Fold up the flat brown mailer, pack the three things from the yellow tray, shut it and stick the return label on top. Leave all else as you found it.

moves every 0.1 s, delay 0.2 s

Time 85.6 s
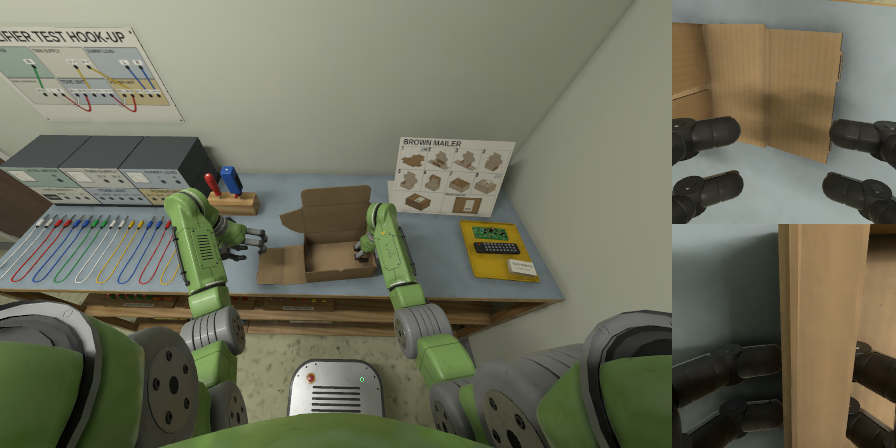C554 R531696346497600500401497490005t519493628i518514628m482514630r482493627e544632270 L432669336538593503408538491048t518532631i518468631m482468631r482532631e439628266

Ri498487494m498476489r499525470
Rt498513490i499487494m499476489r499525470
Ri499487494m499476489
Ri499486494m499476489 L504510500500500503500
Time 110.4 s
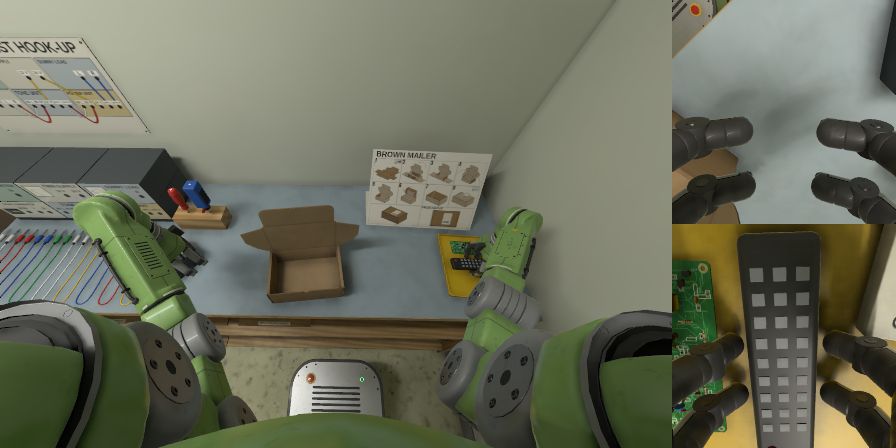C554 R626692337499600500496500400049t518468647i518532647m482532647r482468647e579617277 L397652321513599510423504564034t518525631i518475631m482475630r482525630e435614258

Rt500502499i500498499m500498499r500502499
Rt500510497i500487496m500487496r500513496
Rt500518494i500476492m500476492r500524492
Rt500522492i500469488m500469488r500530488
Ri500470489r500529489
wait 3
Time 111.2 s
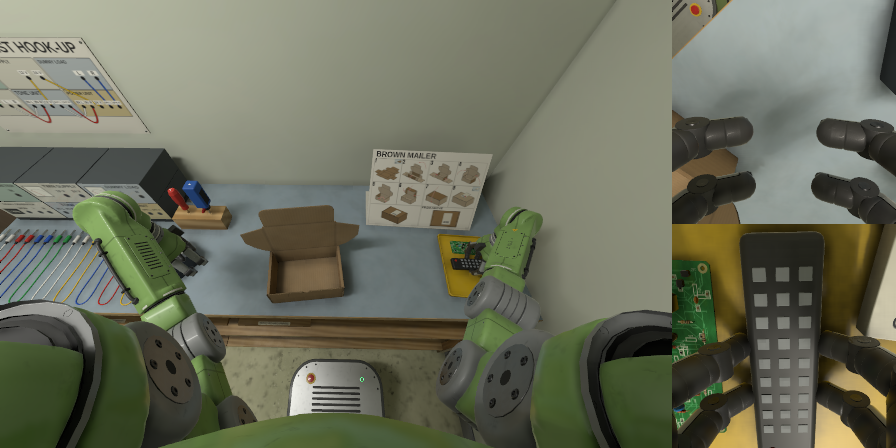C554 R626692337499600500496500400038t518474646i518527646m482527646r482473646e579617277 L397652321513599510423504564034t518525631i518475631m482475630r482525630e435614258

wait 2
R499495499
R499487499
R499470499
R497455499
R485452497
R470460495500499500500
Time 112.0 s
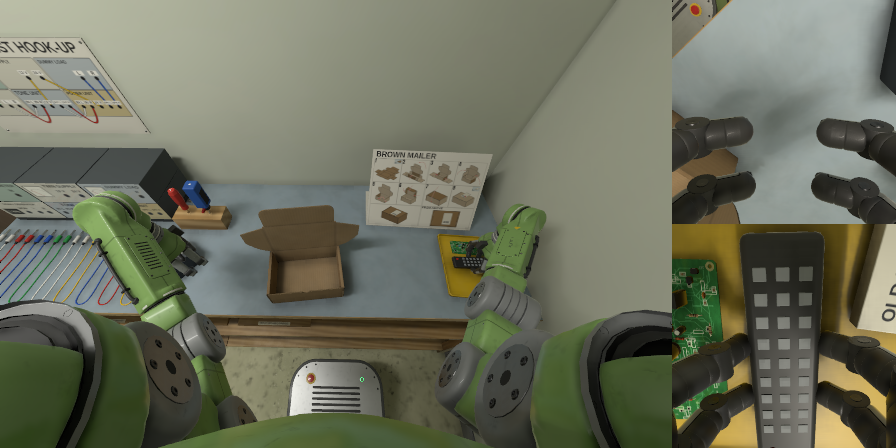C554 R625687337499600500496500400038t518474646i518527646m482527646r482473646e579615276 L397652321513599510423504564034t518525631i518475631m482475630r482525630e435614258

R457474493499498500500
R450485492
R446493492499498501500
R445497492499497501500
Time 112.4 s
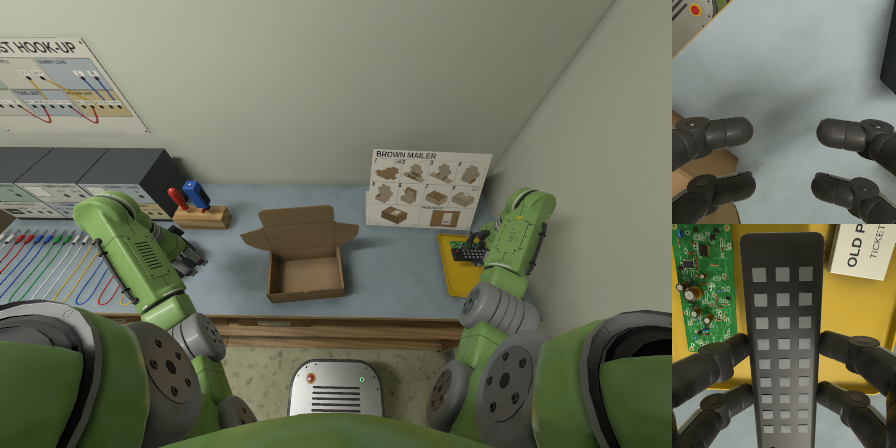C554 R615671336500600501497501400038t518474646i518527646m482527646r482473646e572612271 L397652321513599510423504564034t518525631i518475631m482475630r482525630e435614258

R445498492
R445498492499498501500e479511482
R446498491500498501500e481511483
R445498491500497501500e483508483
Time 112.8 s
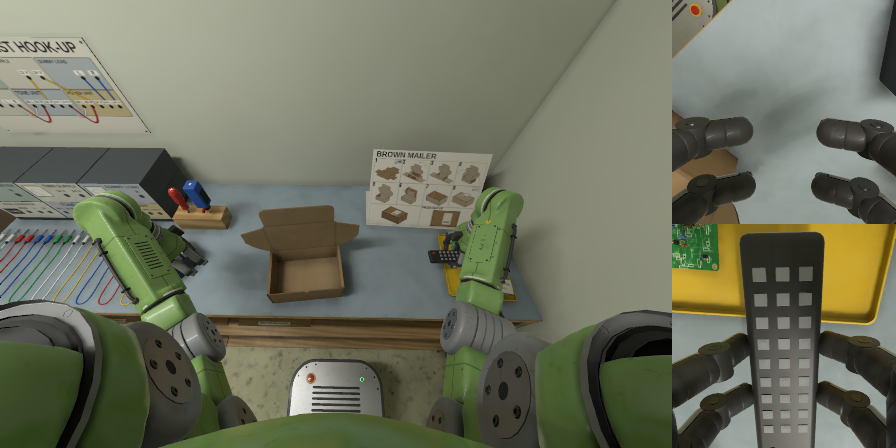C554 R594669333501600500500500400038t518474646i518527646m482527646r482473646e561614263 L397652321513599510423504564034t518525631i518475631m482475630r482525630e436614258

R445497492
R445498492499498501500
R446498492499498501500
R445498491500497501500
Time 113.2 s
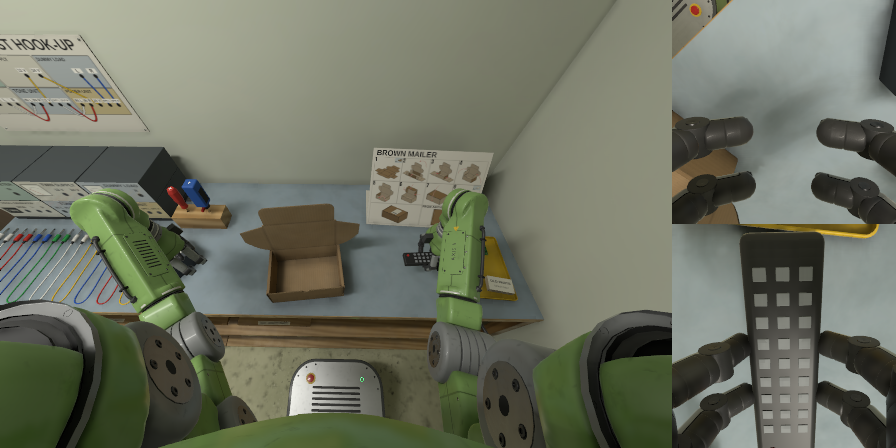C554 R571666330501600501503501400038t518474646i518527646m482527646r482473646e553616255 L397651321513599510423504564034t518525631i518475631m482475630r482525630e436613258

R446498491500497501500
R446498491
R446498491499498501500
R446498491500497501500
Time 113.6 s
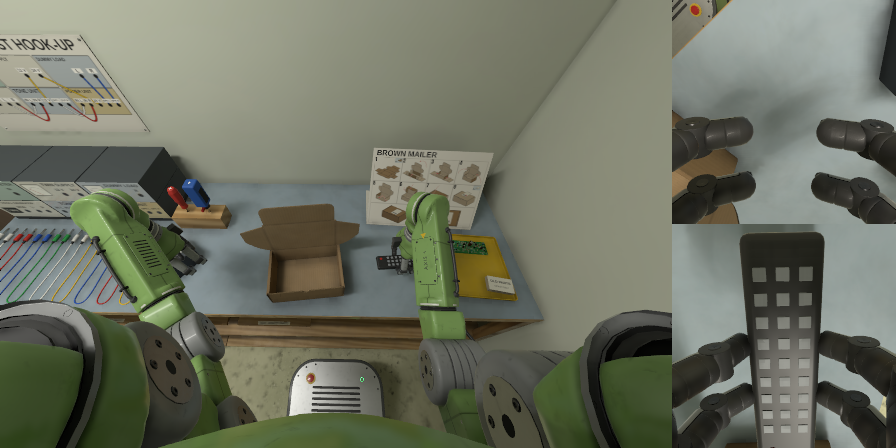C554 R549666327501600501507501400038t518474646i518527646m482527646r482473646e549617251 L397651321513599510423504564034t518525631i518475631m482475630r482525630e436613258

R446497492
R446497493
R445497493
R446498494
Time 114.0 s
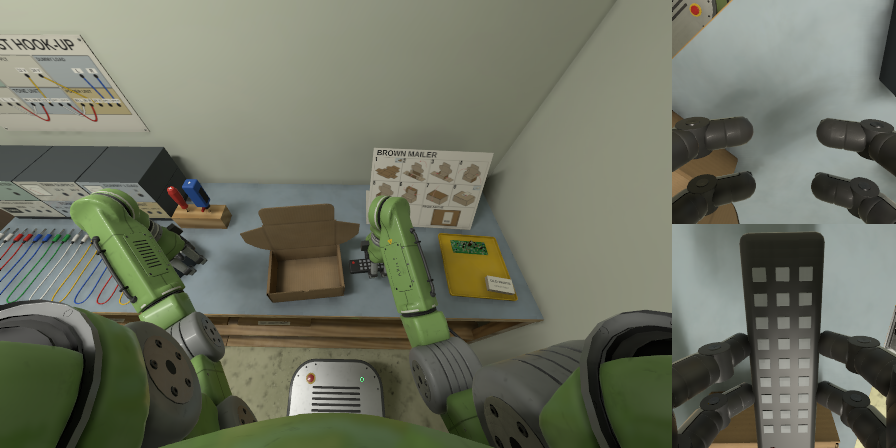C554 R527665324501600501510501400038t518474646i518527646m482527646r482473646e546618251 L397651321513599510423504564034t518525631i518475631m482475630r482525630e436613258

R446498495
R446498496
R446499497
R446501500
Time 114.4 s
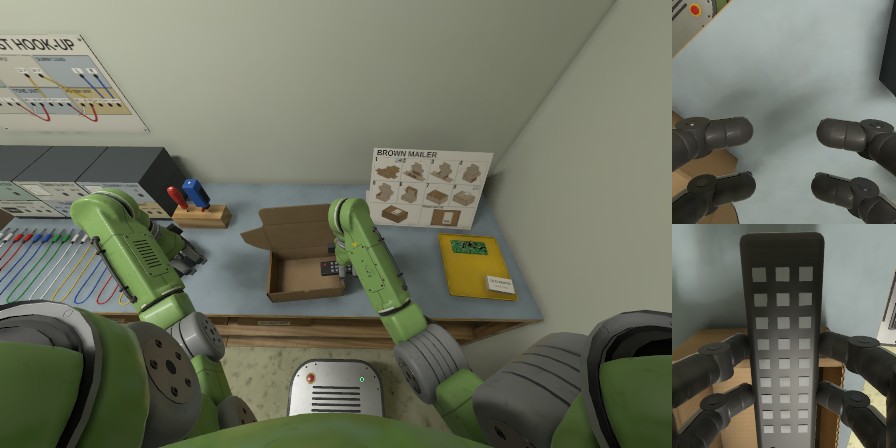C554 R508664322501600501510500400038t518474646i518527646m482527646r482473646e540619256 L397651321513599510423504564034t518525631i518475631m482475630r482525630e436613258

R446502503
R449503505
R468502503
R488500500
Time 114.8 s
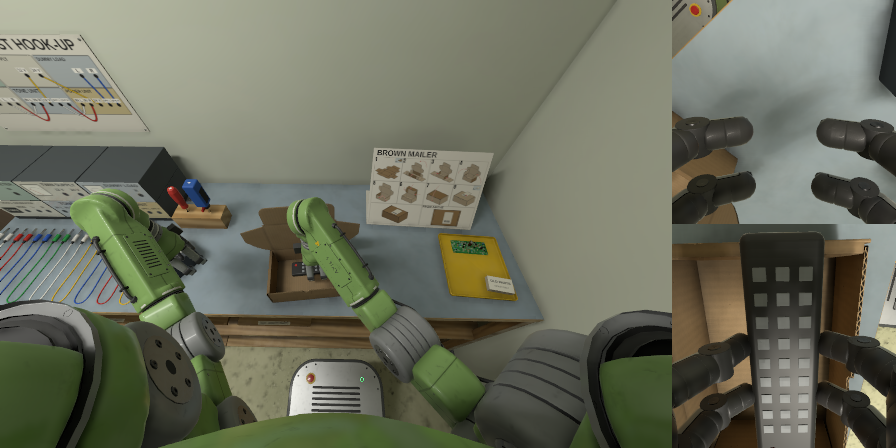C554 R483665322501600500510500400038t518474646i518527646m482527646r482473646e529619263 L397651321513599510423504564034t518525631i518475631m482475630r482525630e436613258

hold
R502498499500499502500
hold
hold
